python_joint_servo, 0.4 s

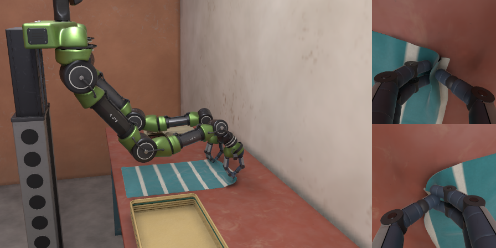R joints -10 31 72 -14 -63 -158, 718 -134 845, 4 1 -100, -98 17 -3, 0, tips 0 0 141, 12 3 145, -12 3 144. L joints -9 34 63 -12 -63 -159, 715 136 816, -7 -3 -100, 98 17 -8, 5, tips 0 10 143, 12 -12 146, -12 -10 146. Torso joints 588. Base. Camera 125 -1623 1539, 23 93 -28, 97 -24 0
right.servo_j([-0.173, 0.535, 1.263, -0.245, -1.102, -2.758])
right.gripper.move(0.000)
right.move_thumb(0.000, 0.000, 0.141)
right.move_index(0.012, 0.003, 0.145)
right.move_middle(-0.012, 0.003, 0.144)
left.servo_j([-0.156, 0.593, 1.104, -0.201, -1.103, -2.768])
left.gripper.move(0.005)
left.move_thumb(0.000, 0.010, 0.143)
left.move_index(0.012, -0.012, 0.146)
left.move_middle(-0.012, -0.010, 0.146)
torso.move(0.588)
base.move(0.000, 0.000, 0.000)

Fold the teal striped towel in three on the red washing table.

right.move_thumb(0.000, 0.011, 0.134)
right.move_index(0.012, -0.010, 0.138)
right.move_middle(-0.012, -0.009, 0.138)
left.servo_j([-0.156, 0.587, 1.115, -0.193, -1.118, -2.771])
left.gripper.move(0.001)
left.move_thumb(0.000, 0.008, 0.143)
left.move_index(0.012, -0.008, 0.145)
left.move_middle(-0.012, -0.006, 0.145)
